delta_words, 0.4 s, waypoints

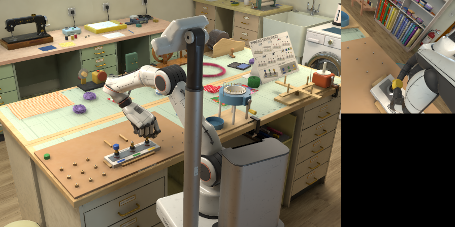R -114 960 1654, 6 99 11, 88 0 -48, 9, tips 22 45 154, 25 87 156, 9 64 89, -15 61 79, -31 59 72. Base. Camera 1042, 0 45 89, 100 0 0

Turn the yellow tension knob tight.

R up 1 cw 14 close 9t506514494i502487494m500499500r500500500l501500500 B500500500
